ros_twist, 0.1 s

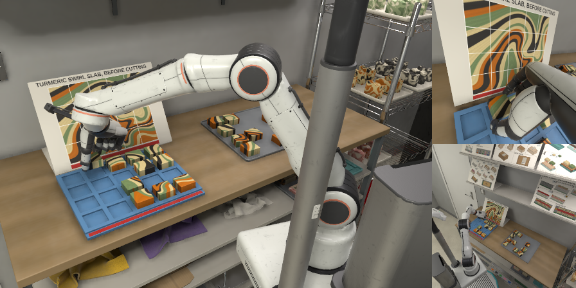R 524 539 75, 14 26 -96, 88 -47 0, 44, tips 21 21 177, 21 110 178, 9 63 94, -14 59 84, -31 58 76. Base. Camera -507 507 724, 80 -29 -52, -32 -95 4

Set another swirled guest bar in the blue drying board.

twist: {linear: {x: 0.008, y: -0.012, z: -0.091}, angular: {x: 0.00, y: 0.00, z: 0.00}}
gripper: {position: 0.028}
thumb: {thumb_x: 0.000, thumb_y: 0.000, thumb_z: 0.000}
index: {index_x: 0.000, index_y: 0.000, index_z: 0.000}
middle: {middle_x: 0.000, middle_y: 0.000, middle_z: 0.000}
ring: {ring_x: 0.000, ring_y: 0.000, ring_z: 0.000}
little: {little_x: 0.000, little_y: 0.000, little_z: 0.000}
cmd_vel: {linear: {x: 0.000, y: 0.000}, angular: {z: 0.00}}
